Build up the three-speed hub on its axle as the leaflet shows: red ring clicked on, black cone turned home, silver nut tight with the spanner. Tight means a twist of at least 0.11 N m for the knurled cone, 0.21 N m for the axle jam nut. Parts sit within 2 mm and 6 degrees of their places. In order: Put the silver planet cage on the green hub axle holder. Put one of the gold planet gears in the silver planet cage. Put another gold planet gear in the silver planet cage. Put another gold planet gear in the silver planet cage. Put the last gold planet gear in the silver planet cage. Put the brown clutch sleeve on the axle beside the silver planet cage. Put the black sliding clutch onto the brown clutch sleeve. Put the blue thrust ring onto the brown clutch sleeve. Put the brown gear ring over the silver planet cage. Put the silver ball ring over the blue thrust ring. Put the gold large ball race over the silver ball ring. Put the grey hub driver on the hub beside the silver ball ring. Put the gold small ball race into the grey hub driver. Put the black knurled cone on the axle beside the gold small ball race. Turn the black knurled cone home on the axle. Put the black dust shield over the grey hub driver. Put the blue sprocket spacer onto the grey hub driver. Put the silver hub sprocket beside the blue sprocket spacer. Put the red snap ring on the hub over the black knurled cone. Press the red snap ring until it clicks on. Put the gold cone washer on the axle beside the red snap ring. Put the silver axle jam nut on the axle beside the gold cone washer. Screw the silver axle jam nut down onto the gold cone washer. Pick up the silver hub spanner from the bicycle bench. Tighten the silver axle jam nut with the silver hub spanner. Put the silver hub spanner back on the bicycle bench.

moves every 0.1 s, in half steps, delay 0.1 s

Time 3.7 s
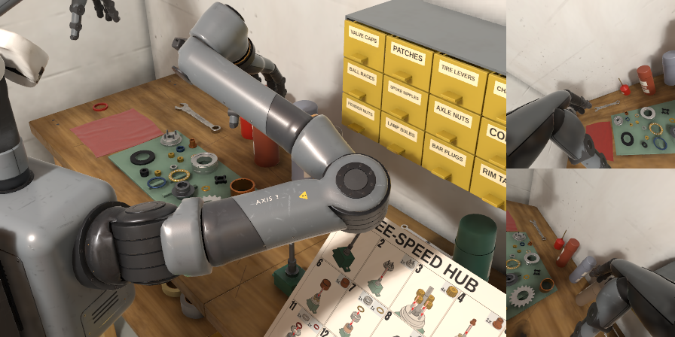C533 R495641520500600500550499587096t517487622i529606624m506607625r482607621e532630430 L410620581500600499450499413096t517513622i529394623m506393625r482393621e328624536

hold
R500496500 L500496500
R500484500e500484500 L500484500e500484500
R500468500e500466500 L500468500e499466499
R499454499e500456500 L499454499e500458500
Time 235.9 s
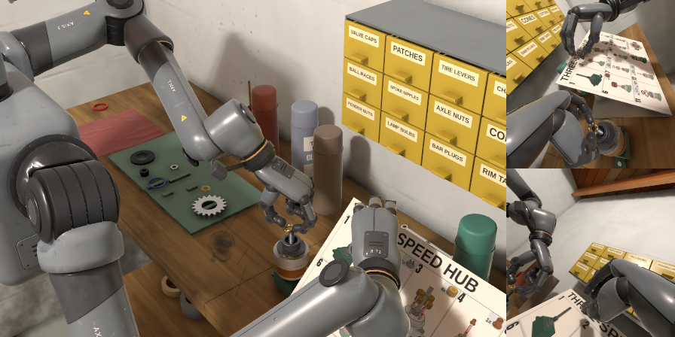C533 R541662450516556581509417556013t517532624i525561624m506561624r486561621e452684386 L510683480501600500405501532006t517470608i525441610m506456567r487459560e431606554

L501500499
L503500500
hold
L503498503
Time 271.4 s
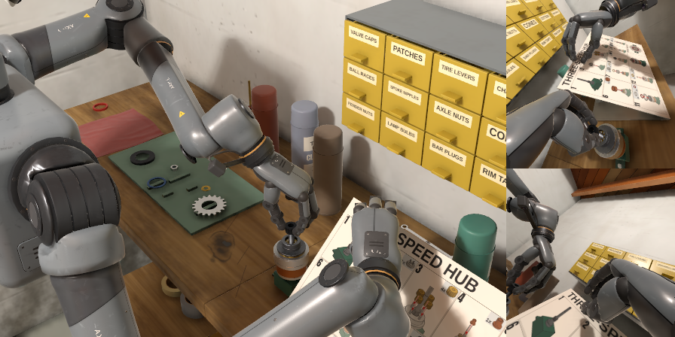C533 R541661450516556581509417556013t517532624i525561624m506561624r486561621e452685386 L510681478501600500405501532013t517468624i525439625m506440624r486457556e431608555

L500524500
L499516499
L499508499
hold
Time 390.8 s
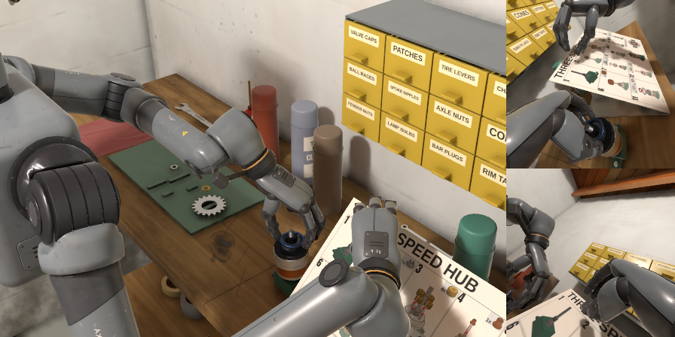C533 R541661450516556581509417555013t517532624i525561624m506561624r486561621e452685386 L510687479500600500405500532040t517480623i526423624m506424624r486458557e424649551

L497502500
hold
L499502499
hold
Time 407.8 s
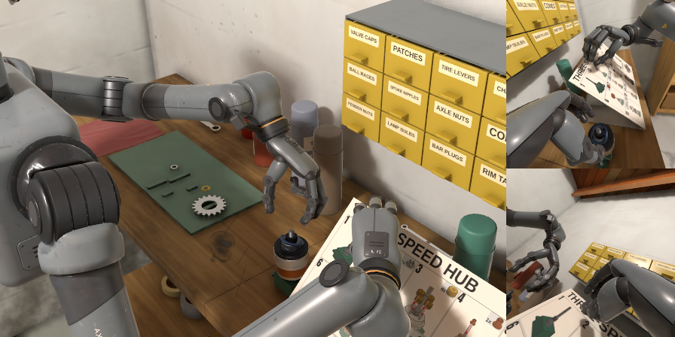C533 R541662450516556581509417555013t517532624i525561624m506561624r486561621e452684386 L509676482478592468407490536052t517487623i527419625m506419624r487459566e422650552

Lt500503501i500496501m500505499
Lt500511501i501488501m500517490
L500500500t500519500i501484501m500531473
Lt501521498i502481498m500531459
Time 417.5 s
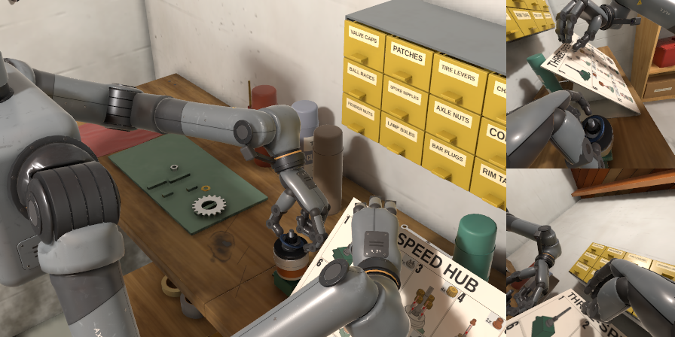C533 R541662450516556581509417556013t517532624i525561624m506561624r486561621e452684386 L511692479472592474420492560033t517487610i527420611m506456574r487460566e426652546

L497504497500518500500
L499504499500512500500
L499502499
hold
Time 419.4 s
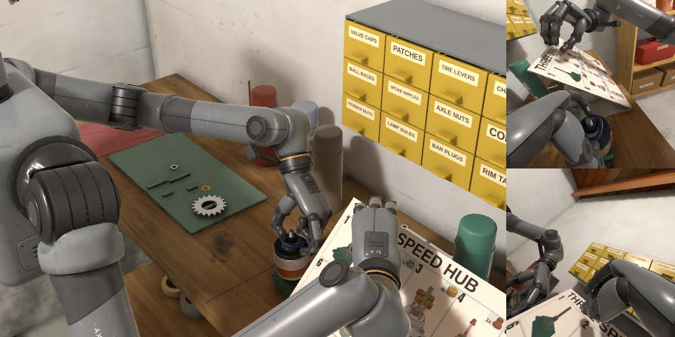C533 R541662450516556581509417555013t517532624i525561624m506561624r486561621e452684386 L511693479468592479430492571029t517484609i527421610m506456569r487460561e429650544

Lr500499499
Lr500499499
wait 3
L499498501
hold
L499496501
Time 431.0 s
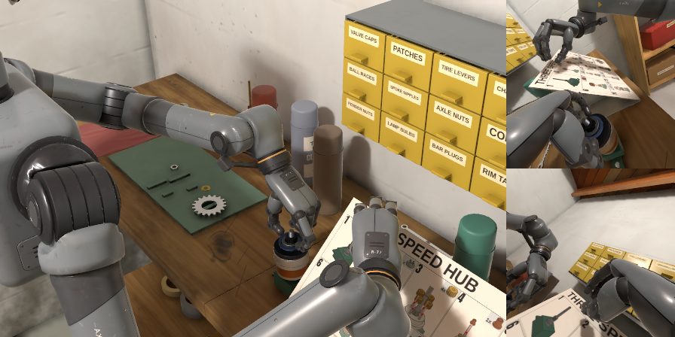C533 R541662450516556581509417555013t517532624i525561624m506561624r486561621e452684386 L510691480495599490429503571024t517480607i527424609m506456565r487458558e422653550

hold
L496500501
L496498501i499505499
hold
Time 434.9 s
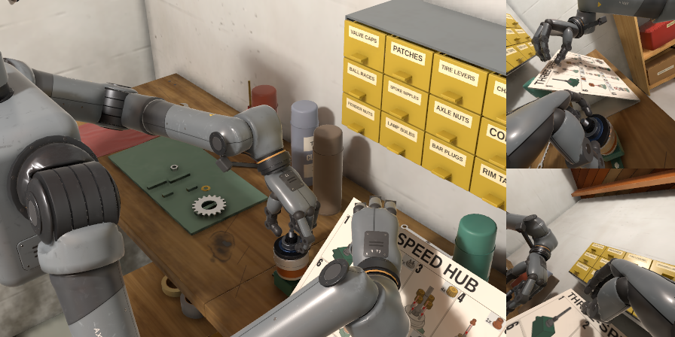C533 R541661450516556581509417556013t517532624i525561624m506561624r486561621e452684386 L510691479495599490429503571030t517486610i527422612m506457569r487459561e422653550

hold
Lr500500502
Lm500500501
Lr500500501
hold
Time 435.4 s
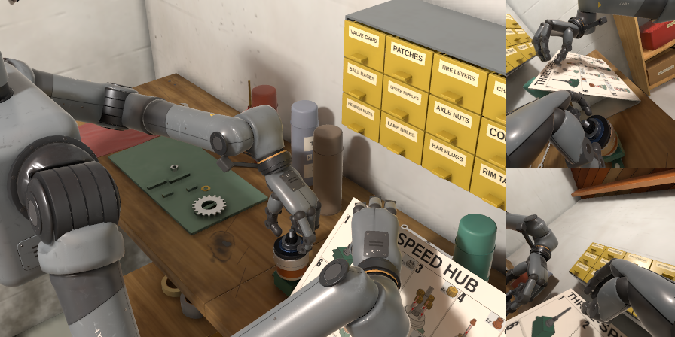C533 R541661450516556581509417556013t517532624i525561624m506561624r486561621e452684386 L510691479495599490429503571032t517487610i527420612m506457575r487460567e422653550

hold
L500480500e504486507
L500460500
L499454501
L496454501500498500500
L496462504503486500500
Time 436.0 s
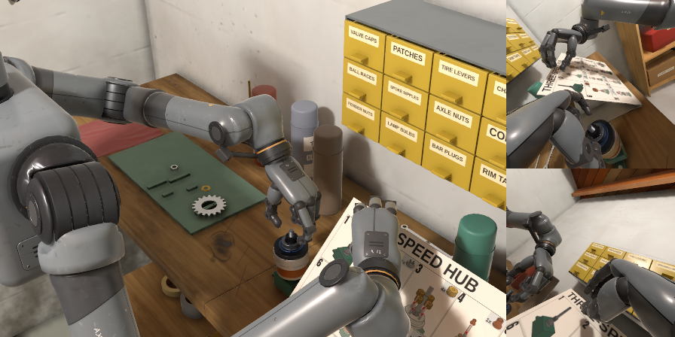C533 R541662450516556581509417555013t517532624i525561624m506561624r486561621e452684386 L510684479495599490429503571032t517487610i527420612m506457575r487460567e423650551

L496472504506476497500
L493478504506470497500
L492480506507468499500
L492478509507468499500
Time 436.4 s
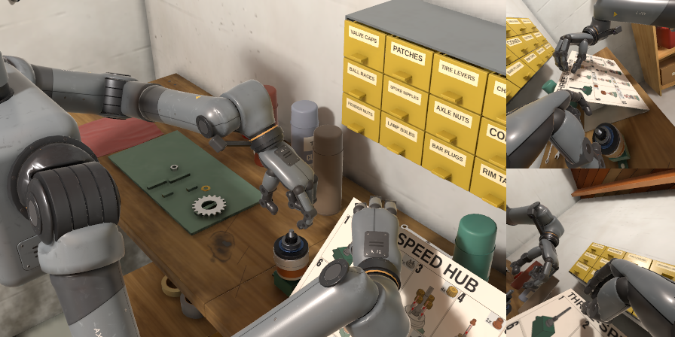C533 R541662450516556581509417555013t517532624i525561624m506561624r486561621e452684386 L509678480497600493419502559032t517487610i527420612m506457575r487460567e422648553

L492478509507468499500
L493480507507470499500
L494484506507476499500
L496490501504486499500
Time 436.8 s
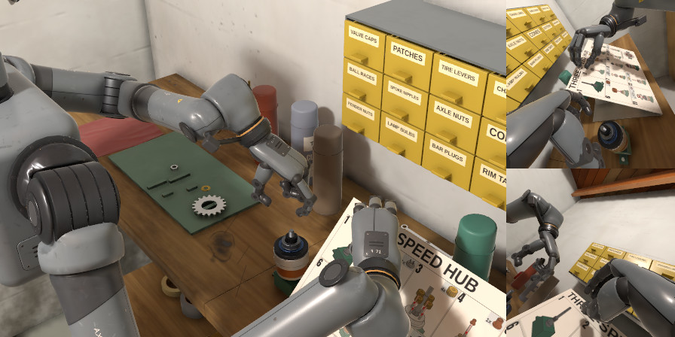C533 R541661450516556581509417555013t517532624i525561624m506561624r486561621e452684386 L508673482500600498407500538032t517487610i527420612m506457575r487460567e422648554

hold
hold
hold
hold
hold
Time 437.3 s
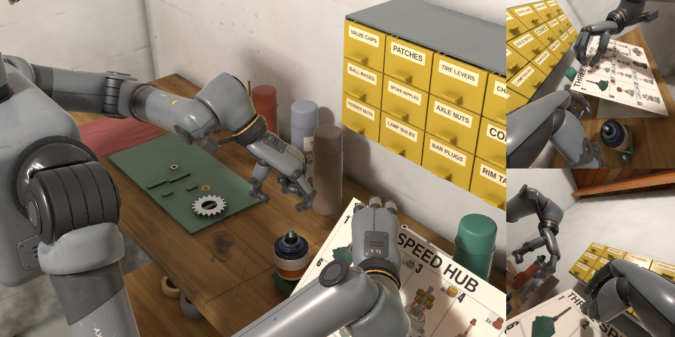C533 R541661450516556581509417556013t517532624i525561624m506561624r486561621e452684386 L507672483500600500405500532032t517487610i527420612m506457575r487460567e423648553

Lt500502503i500497504m500500504
Lt499509510i501488511m500495522
Lt499518512i502479511m500473542
Lt500521508i502481507m500448544
Lt501517503i501490502m500447528
Lt501509500m500460509
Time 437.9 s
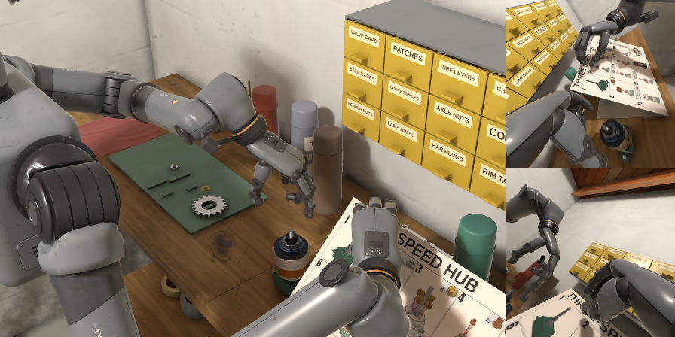C533 R541661450516556581509417556013t517532624i525561624m506561624r486561621e452684386 L507672483500600500405500532070t516503622i529400624m506435616r487460567e423648553

Li500497499m500480500
hold
Lt500501500
L499500504t500498501i499507501m500503500
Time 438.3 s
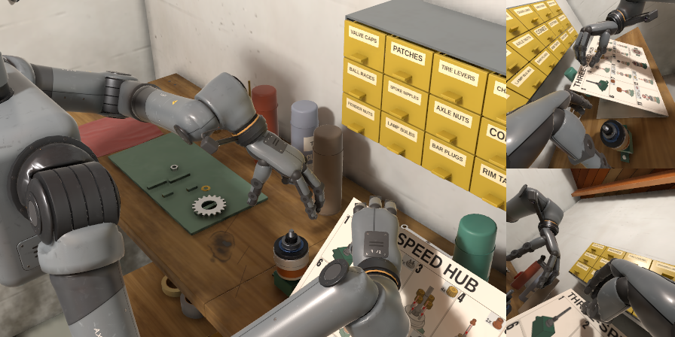C533 R541661450516556581509417556013t517532624i525561624m506561624r486561621e452684386 L507672482500600500405500532096t517512622i529395624m506394625r487460567e423648553

L485500521500504500500t500496501i499509501m500505500
L469500543500510500500t500495501m500505500
L454502564500514500500m500505500
L442508578499518501500t499495500m500505500
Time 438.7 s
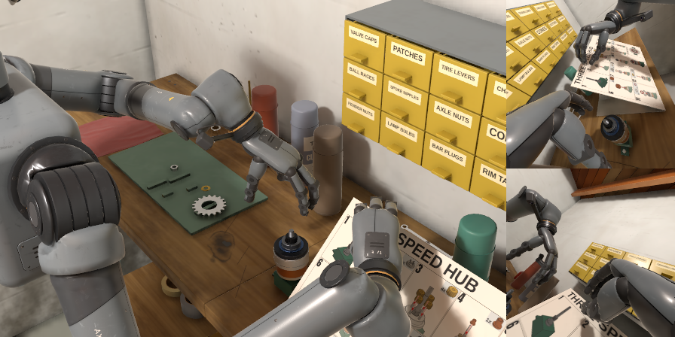C533 R541662450516556581509417555013t517532624i525561624m506561624r486561621e452684386 L504672487500600500406500535092t517509623i528403624m506398624r487460567e418648557

L439516584500520503500t500494501i500502501m500502500r500500499
L439524584501520501500t500497500i500500501m500502500r500499500
L442532581501520501500t500499500r500500501
L444540579500520503500i500499500r500500501
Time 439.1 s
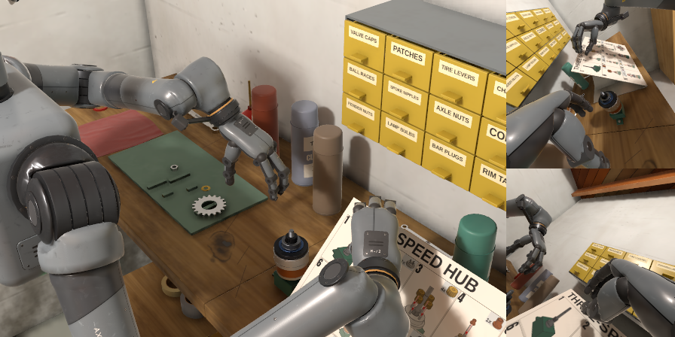C533 R541661450516556581509417556013t517532624i525561624m506561624r486561621e452684386 L492675505500600500412500548084t517503624i528404625m506401624r487460566e400648568

L445544578500520503500m500501500
L445546578501520501500
L445546578501520501500
L445546575499520501500
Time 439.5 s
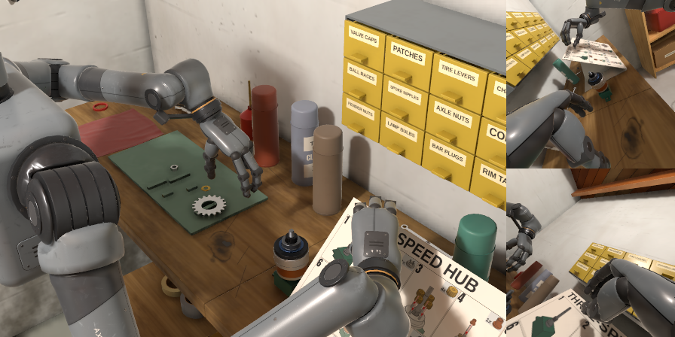C533 R541661450516556581509417555013t517532624i525561624m506561624r486561621e452684386 L480685522500600500421500561084t517503623i528403625m506403624r487460567e380646573

L451544569499518501500
L458544562501516501500e458480503
L469544545501512501500
L480544528501506501500
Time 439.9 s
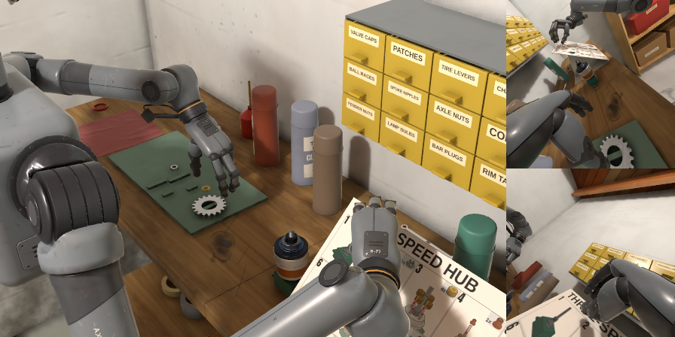C533 R541661450516556581509417555013t517532624i525561624m506561624r486561621e452684386 L469694538500600500430500572084t517503623i528403625m506403624r487460567e367642575

L490540513
L496532504
L500516500500502500500
L500504500
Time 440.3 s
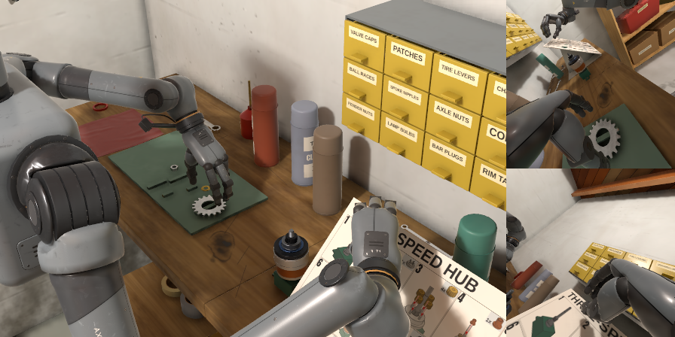C533 R541662450516556581509417556013t517532624i525561624m506561624r486561621e452684386 L466703542499600500432499573084t517503623i528403625m506403624r487460567e365644574

L500500500
hold
L500500500
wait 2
L501516499
L501534499
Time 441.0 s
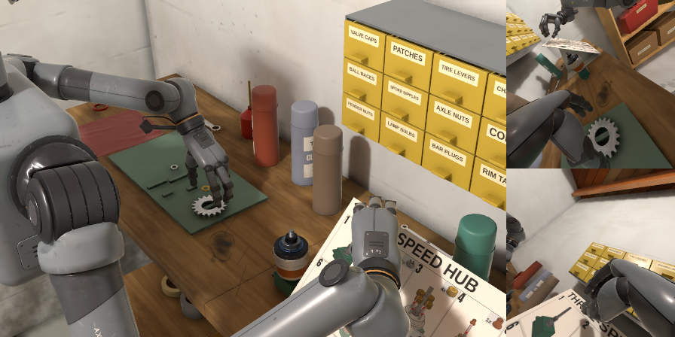C533 R541661450516556581509417556013t517532624i525561624m506561624r486561621e452684386 L466704542499600500433499574084t517503623i528403625m506403624r487460567e365644574

L500538500
L500532500
L500524500
L500518500
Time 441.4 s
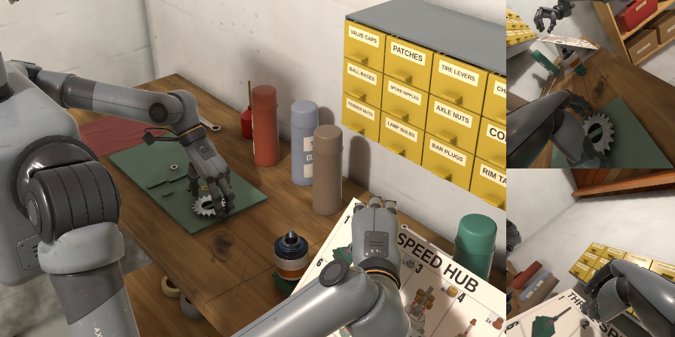C533 R541661450516556581509417556013t517532624i525561624m506561624r486561621e452684386 L466712542499600500433499574084t517503623i528403625m506403624r487460567e366647573

hold
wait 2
L499504501
hold
hold
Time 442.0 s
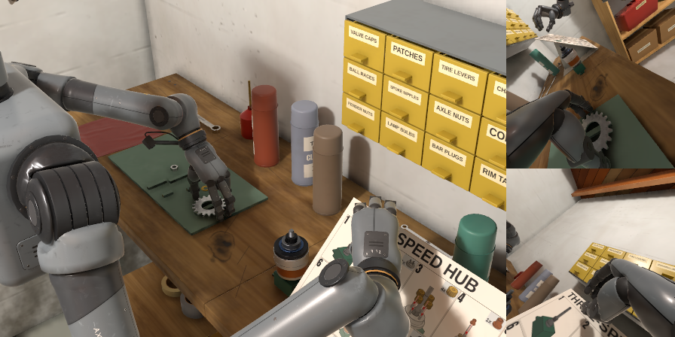C533 R541661450516556581509417556013t517532624i525561624m506561624r486561621e452684386 L467713542500600500433500574084t517503623i528403625m506403624r487460567e366648572

L500504500
Lm500500501
Lm500500501
Li500501499
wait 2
Li500499500
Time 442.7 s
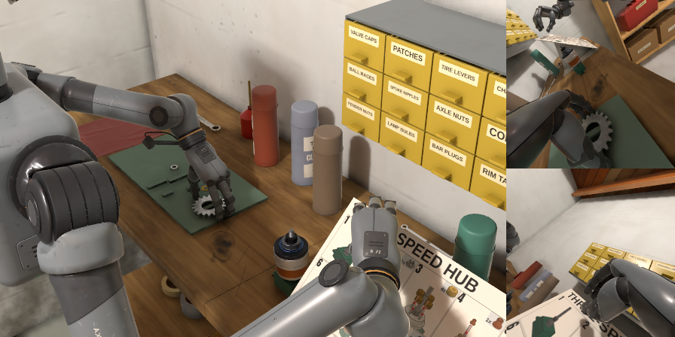C533 R541661450516556581509417555013t517532624i525561624m506561624r486561621e452684386 L467713542500600500433500574084t517504623i528404624m506403625r487460567e366648572

Lt500496500i499505500m500503500
Lt500494500i499508501m500505500
Lt500494500
Lt500493500i499507500m500501500
Lt500493500i500501500
Lt500493500
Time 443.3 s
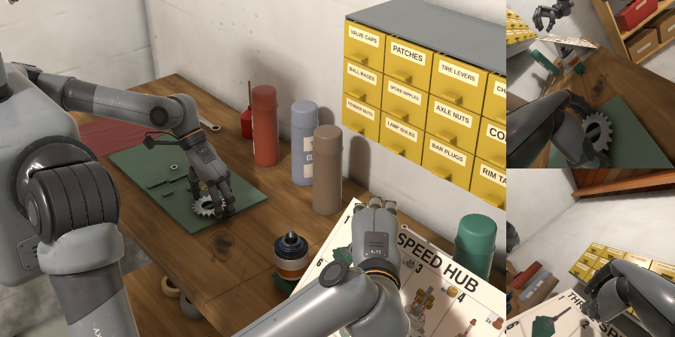C533 R541662450516556581509417555013t517532624i525561624m506561624r486561621e452684386 L467713541500600500433500574076t517500623i528410625m506404624r487460567e366648572

Lt500492500
L499504501i500501500
Lt500492500m500501500
hold
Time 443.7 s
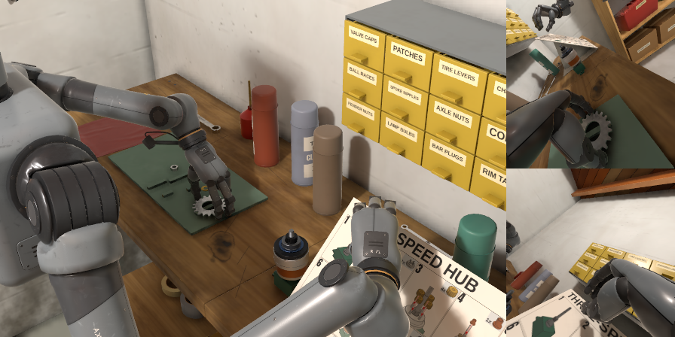C533 R541661450516556581509417555013t517532624i525561624m506561624r486561621e452684386 L467713542500600500433499574074t517496623i528409624m506403624r487460567e366648572

Lt500493501
Lt500493501
hold
Lt500494500
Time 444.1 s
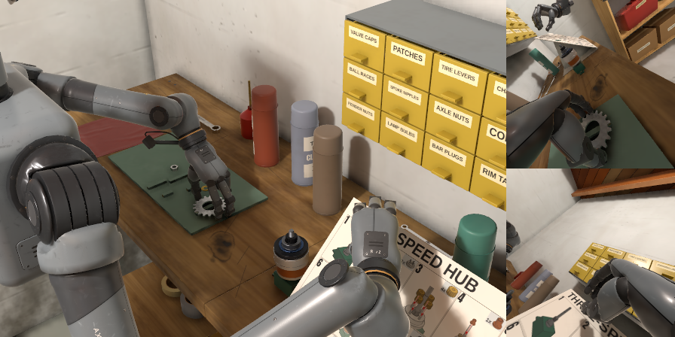C533 R541661450516556581509417555013t517532624i525561624m506561624r486561621e452684386 L467713542499600501433499574072t516494623i528408624m506402624r487460567e366648572

Lt500495500
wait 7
Lt500496500i500503500m500502500r500500499
Lt501492501i500505501m500505501r500500497
Lt501489500i499507501m500506501
Lr500500497
Lr500500497
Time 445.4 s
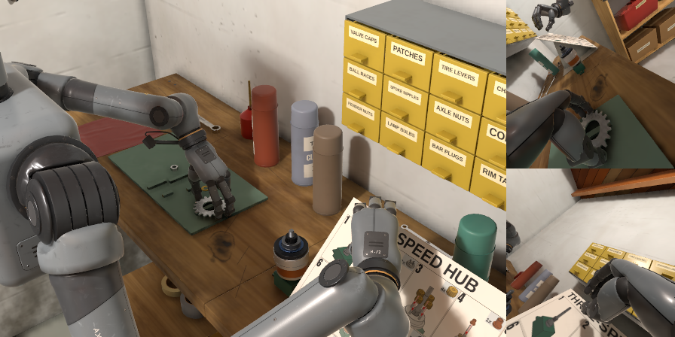C533 R541661450516556581509417555013t517532624i525561624m506561624r486561621e452684386 L467713542499600501433499574070t517492624i528409625m506403625r487460565e366648572

Lr500500497
hold
Lr500500497
L499504501
L499502501
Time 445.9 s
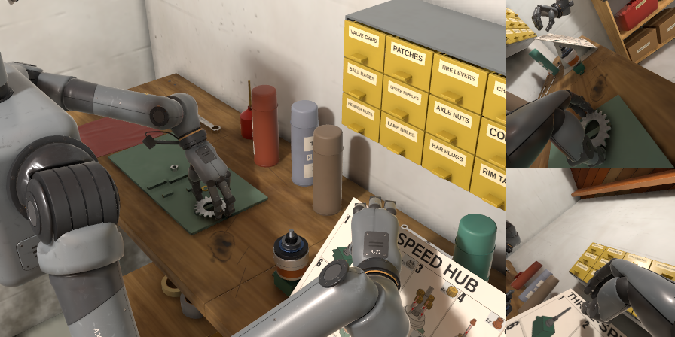C533 R541661450516556581509417555013t517532624i525561624m506561624r486561621e452684386 L467713541499600501433499574068t517491624i528410625m506404625r487460561e366648572

L499500501r500499497
Lt501491500i500507500m500506500
L497498503
hold
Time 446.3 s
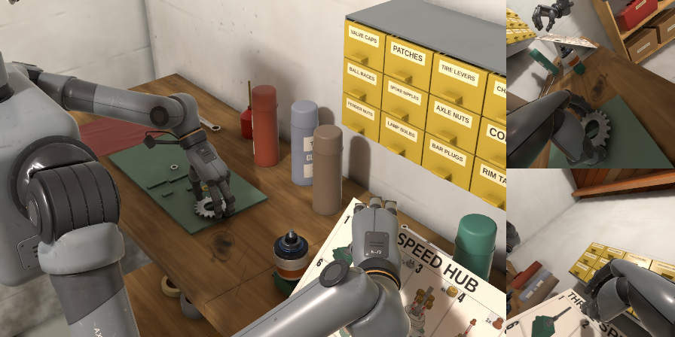C533 R541662450516556581509417555013t517532624i525561624m506561624r486561621e452684386 L467713541499600500433499574066t517490624i528410625m506404625r487459558e366648572

Lr500498499
hold
hold
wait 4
L499496501
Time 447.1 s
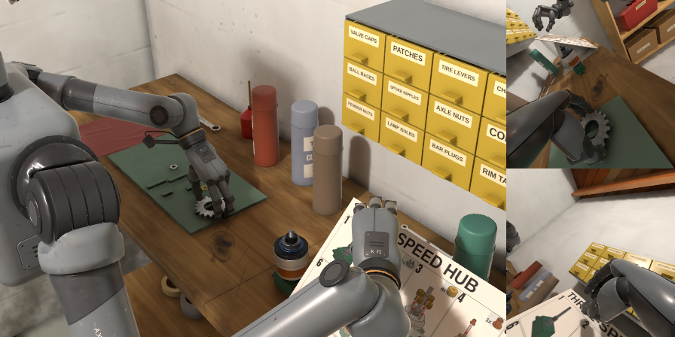C533 R541662450516556581509417555013t517532624i525561624m506561624r486561621e452684386 L467713542499600500433499574064t517488624i527410625m506405625r486457556e366648572

hold
L501496501
Lt500492499i499508500m500503500
hold
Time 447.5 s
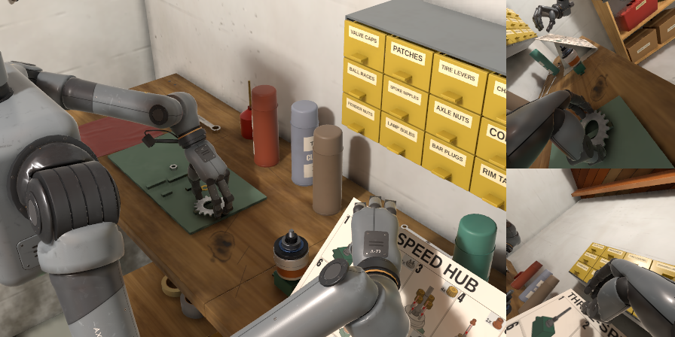C533 R541661450516556581509417556013t517532624i525561624m506561624r486561621e452684386 L466712542499600500433499574062t517488624i527410625m506409625r486457556e366648572

hold
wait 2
Lt501490499
hold
hold
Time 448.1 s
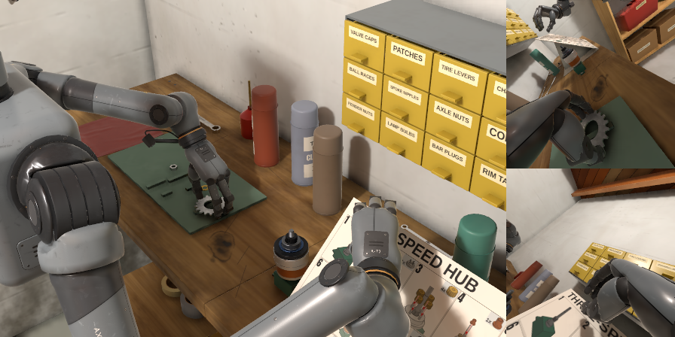C533 R541661450516556581509417556013t517532624i525561624m506561624r486561621e452684386 L467712542499600500433499574062t516488623i527411625m506409625r486457556e366648572

L499502499
hold
L500504500
L500504500
L499504501t502491500i499508500
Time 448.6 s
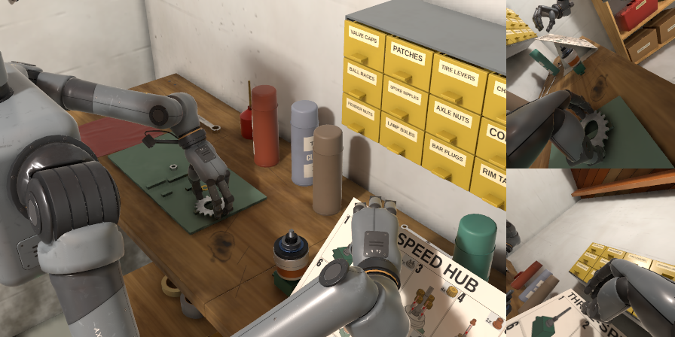C533 R541661450516556581509417556013t517532624i525561624m506561624r486561621e452684386 L467713542499600500433499574061t516488623i527411625m506410625r486457556e366648572

hold
hold
hold
hold
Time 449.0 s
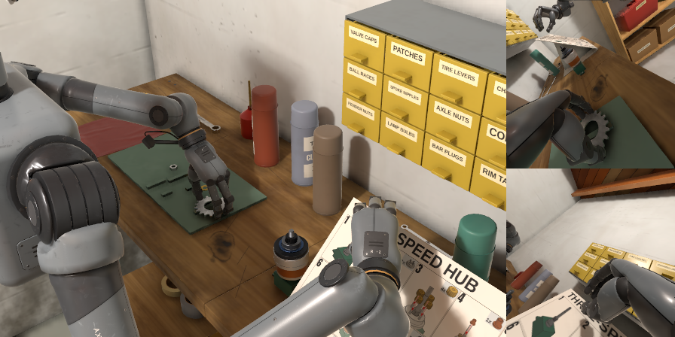C533 R541661450516556581509417555013t517532624i525561624m506561624r486561621e452684386 L467713542500600500433500574062t517489624i527411625m506410625r486457556e366648572

L499496501
L500486500
L500472500
L500462500
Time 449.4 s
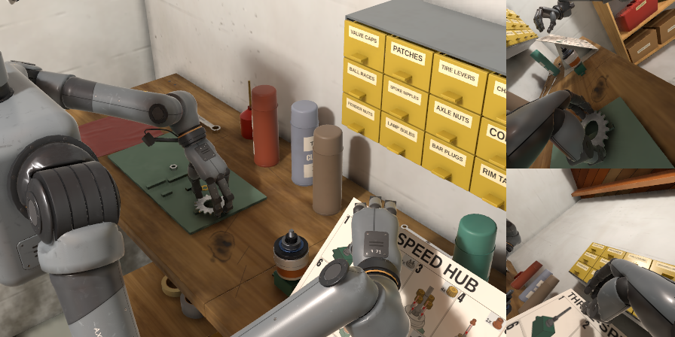C533 R541662450516556581509417556013t517532624i525561624m506561624r486561621e452684386 L467711542499600500433500574062t517489624i527411625m506410625r486457556e366648572

L501450496
L507442490500498500500
L515444479500492500500
L523452466499486501500
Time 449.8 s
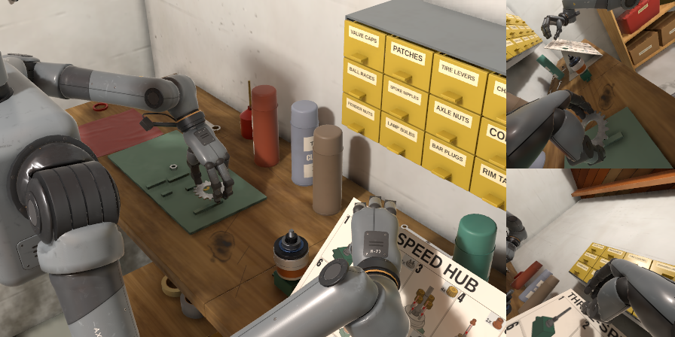C533 R541661450516556581509417556013t517532624i525561624m506561624r486561621e452684386 L468700540500600500432499573062t517489624i527411625m506410625r486457556e366644574

L531462455499484501500
L534472449500484500500
L535476448501482499500
L537476446500482497500
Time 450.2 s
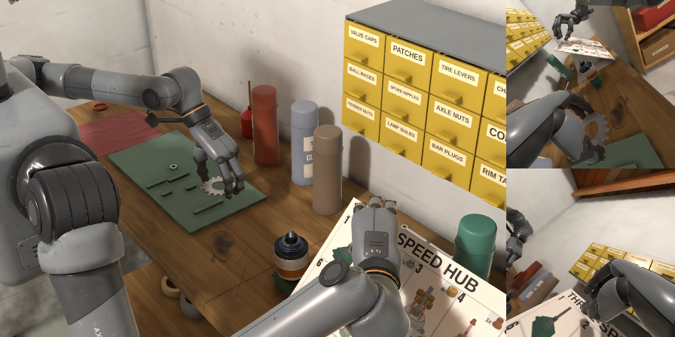C533 R541661450516556581509417556013t517532624i525561624m506561624r486561621e452684386 L474692530499600500423499564062t517489624i527411625m506410625r486457556e372645574

L535476448499482499500
L535476448499482499500
L535476448500482500500
L537476446500482500500
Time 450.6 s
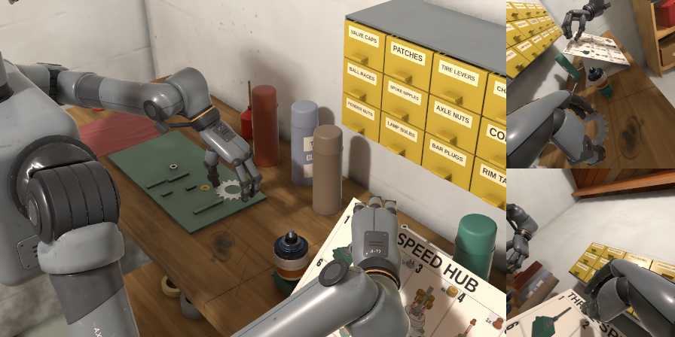C533 R541661450516556581509417556013t517532624i525561624m506561624r486561621e452684386 L482687519499600500415499553062t517489624i527411625m506410625r486457556e381649572

L537476446499482499500
L537478446500482497500
L535478448501482499500
L535476448500482500500
